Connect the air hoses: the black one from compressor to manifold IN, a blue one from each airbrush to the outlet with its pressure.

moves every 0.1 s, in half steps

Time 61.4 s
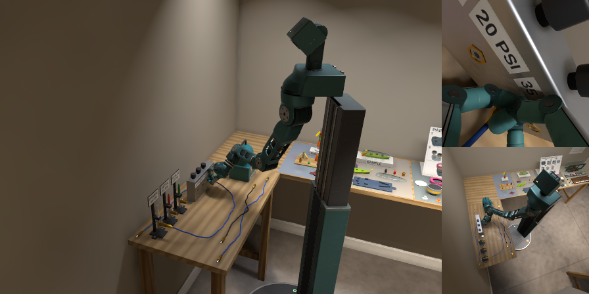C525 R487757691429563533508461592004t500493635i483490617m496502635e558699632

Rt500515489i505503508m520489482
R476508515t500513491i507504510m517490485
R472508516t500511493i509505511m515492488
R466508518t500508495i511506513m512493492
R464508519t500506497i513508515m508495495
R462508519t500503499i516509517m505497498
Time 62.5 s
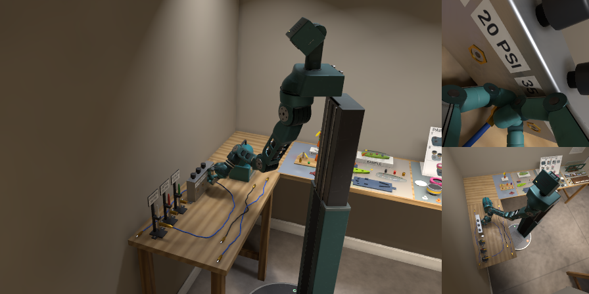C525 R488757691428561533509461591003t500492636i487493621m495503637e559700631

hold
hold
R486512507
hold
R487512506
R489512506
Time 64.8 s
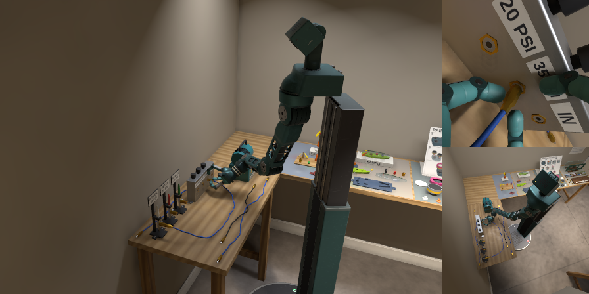C525 R491759690416542536515455588037t500479637i532519639m481511636e564702627

R491522505i494497501
R491518505499500498500i493496501
Ri492496500
R492506503i493496499
Ri494496499
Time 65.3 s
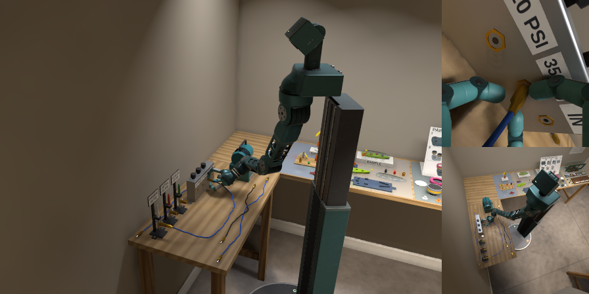C525 R491762690416542536515455588029t500479637i521512638m481511636e564702629

Ri495497499
Ri496498499
Ri497498499
Ri497499498
hold
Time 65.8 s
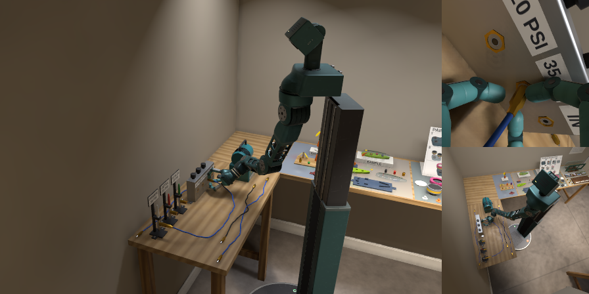C525 R491761690416542536515455588027t500479637i518511637m481511636e563701629

R501504502t500504500m504498500
R506502498499502498500t500505500i499499500
R508500497i499500500m504497500
R507498495500502500500t500504500m504497500
R504498499501502502500t500504500m504497500
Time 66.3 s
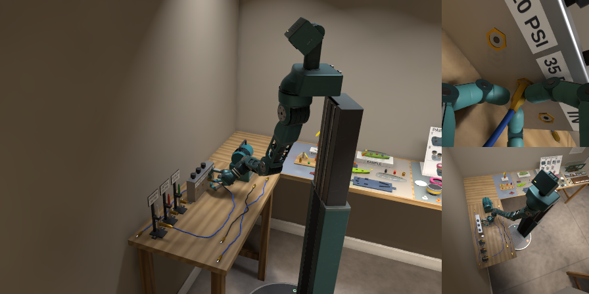C525 R492761689417542537516455588018t500485637i518510637m486508637e564702628

R502498499t500504500m504497500
R500498500t500504500m505497500
Rt500499500m505497500
Rm505497500
Rt500507495i490494494m509495493
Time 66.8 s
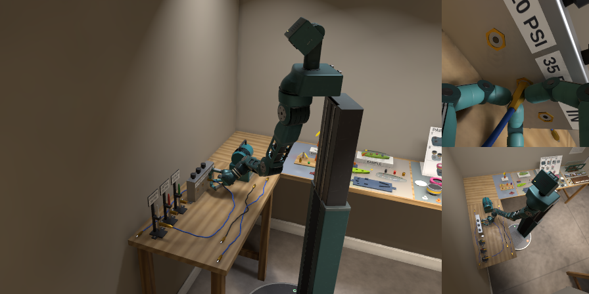C525 R492761690417542537516454588012t500486637i517510637m492505638e565703627

Rt500516489i482489486m515491484
hold
Rt500515489i481489485m516490483
Rt500517487i478487482m519489480
Rt500519484i476485478m521487476
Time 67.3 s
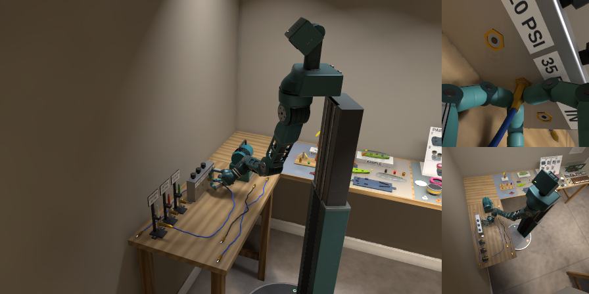C525 R492761690417541537516454587009t500489636i516509635m493504636e565703627

Rt500520482i473484474m523486472
Rt500522480i472483472m526485468
Ri472483472
Ri472483473
Ri472483473
R498502501
R494502502
R492502503
R487502505
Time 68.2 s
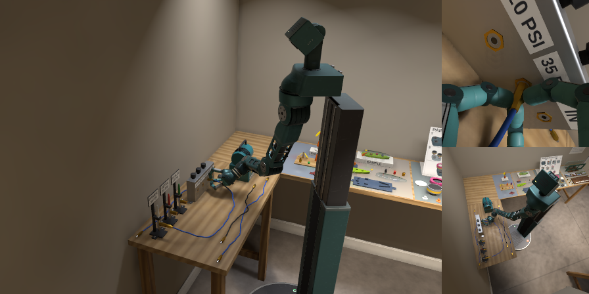C525 R492761690417541537517454587009t500489636i516509635m493504636e564702627

R481502507
R478502510i472483475
R474502511
R470500512
R467500516
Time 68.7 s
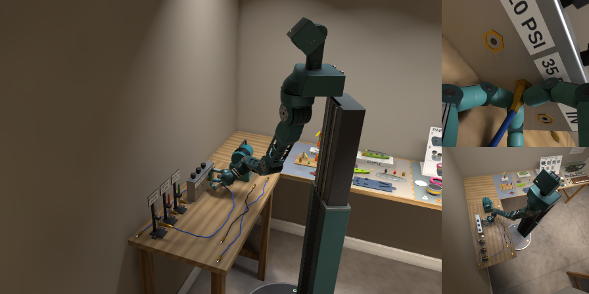C525 R491761690417541537517455588009t500489635i516509633m493504635e563702629

R464500517
R464500517
hold
hold
R474498511
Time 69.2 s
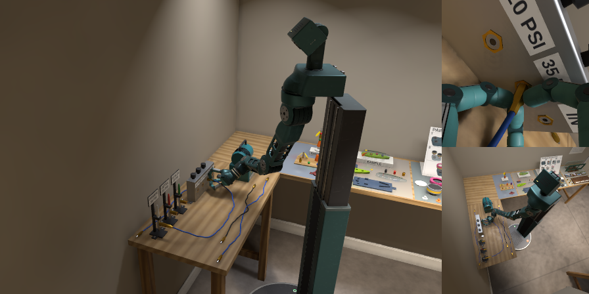C525 R491761690417541537517455588009t500489635i516509632m492504635e563701630

R486498507
R494500502
R499500498
R501500497
R503500497i472484474
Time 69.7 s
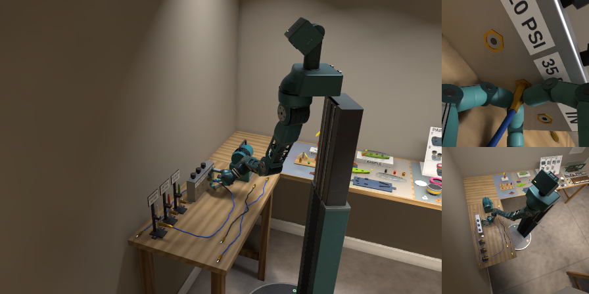C525 R491761690417541537517454587009t500489636i516509634m493504636e564702627

hold
hold
R502500499t500517485i477487481m522487476
R500502500t500506495i491495495m509495493
Rt500499500i499500500m501500500
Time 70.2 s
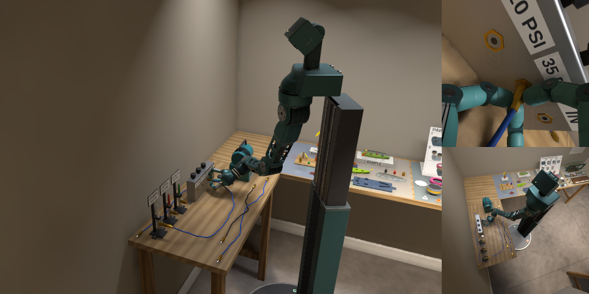C525 R491761690417541537517454587010t500488636i516509634m492504636e564702628

R498502501t500499500i501500500m499500500
Rt500499499i501501500m499501499
Rt500498499i502501500m498501499
R498500501t500493500i505503501m494503500
Rt500490500i508505501m489506500
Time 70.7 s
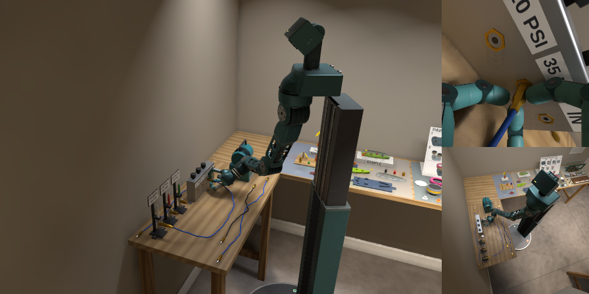C525 R491761690417542537516455588020t500482636i520512635m488507636e564702628

Ri506503501
R500498500t500497500i502501501
R504490499i499499501
R507480495t500500501i497498501
R516464492i496498500
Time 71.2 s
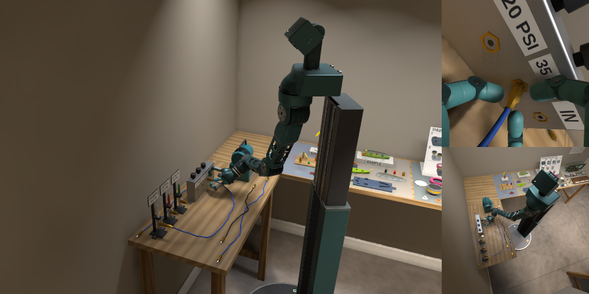C525 R492758689417542537516455588031t500477636i522513636m480512636e565703626

R531452491497504499500i497498500
R560458496489514491500
R586472504480526484500
R601488510472534480500
R603498511469540479500
